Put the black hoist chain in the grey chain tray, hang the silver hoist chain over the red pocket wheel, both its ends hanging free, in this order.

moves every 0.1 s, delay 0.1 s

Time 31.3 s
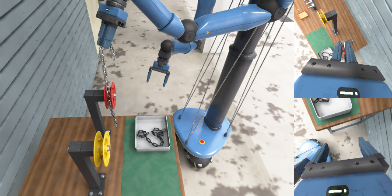C545 R516693468473589464404476512094e584665544 L464590403464580452420500560016e545595441

L500523545499503501500
L500528541500503500500
L500534537500503499500
L500538532501503499500
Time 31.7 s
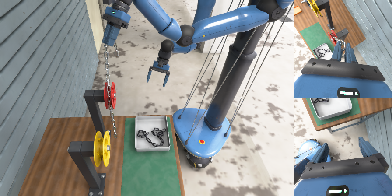C545 R516693468473589464404476512094e584665544 L463600422461579453423500563016e547606452

L500542526501504500500
L500545519501504500500
L500548511500503500500
L500549504500503500500
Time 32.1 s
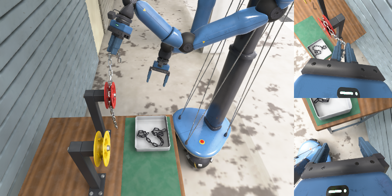C545 R516693468473589464404476512094e584665544 L463619434459580456426500567016e552619458

L501551501
L501551498
L501550495500499501500
L501549492499497501500
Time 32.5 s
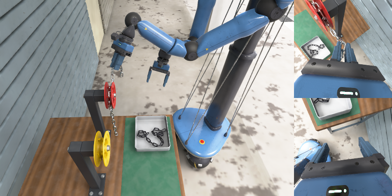C545 R516693468473589464404476512094e584665544 L463642435458580457428500569016e559630458

L502545485499497501500
L502540477500497500500
L501532471
L501524468500501500500
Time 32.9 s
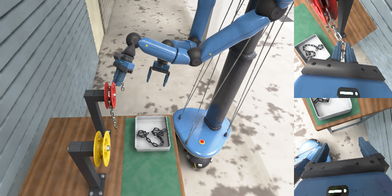C545 R516693468473589464404476512094e584665544 L464662428460579454425500566016e564636455

L502516470500503501500
L502510476500503501500
L501504484500503500500
L501501491
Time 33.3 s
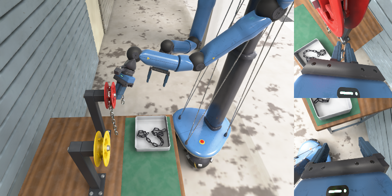C545 R516693468473589464404476512094e584665544 L464671415458579455427499568016e567639449

L501500496
hold
hold
hold
